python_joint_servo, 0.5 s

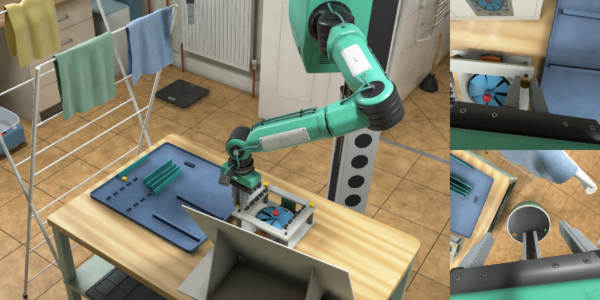R joints 108 25 -86 105 -71 97 -98, 500 -39 1297, 0 0 -100, 0 -100 0, 110. L joints 79 94 -107 113 79 -64 67, 378 553 961, 0 0 -100, 72 -69 0, 15. Torso joints 780. Base. Camera 503 1781 2018, -5 -82 -58, -100 6 1
right.servo_j([1.878, 0.435, -1.493, 1.827, -1.247, 1.696, -1.717])
right.gripper.move(0.110)
left.servo_j([1.371, 1.646, -1.859, 1.969, 1.381, -1.118, 1.171])
left.gripper.move(0.015)
torso.move(0.780)
base.move(0.000, 0.000, 0.000)

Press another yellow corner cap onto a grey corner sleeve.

left.servo_j([1.369, 1.642, -1.861, 1.968, 1.379, -1.116, 1.175])
left.gripper.move(0.008)
base.move(0.000, 0.000, -0.001)
